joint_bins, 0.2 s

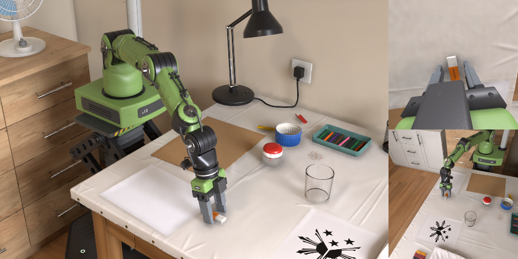R joints 23 77 -5 48 -14 44 -15, 578 -209 767, 21 1 -98, 4 -100 0, 50. Torso joints 185. Camera 1292 -1165 1708, -55 67 -49, 78 63 -1

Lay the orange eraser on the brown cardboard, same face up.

128 128 128 128 128 128 128 28 128
